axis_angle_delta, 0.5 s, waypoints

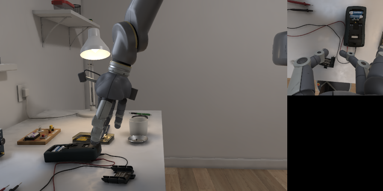R 487 450 105, 18 27 -95, 70 -71 -7, 32, tips 0 -32 175, 30 123 158, 0 23 176, -30 123 159. Camera -101 808 313, 74 -66 -15, -66 -75 0

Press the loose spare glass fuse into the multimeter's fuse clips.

position: 9.7 1.4 -0.2; rotation: -0.32 0.94 0.12 4.2; gripper: 3.5; thumb: 0.0 0.2 0.1; index: 0.0 0.1 -0.2; middle: 0.0 0.5 0.2; ring: 0.0 0.2 -0.2
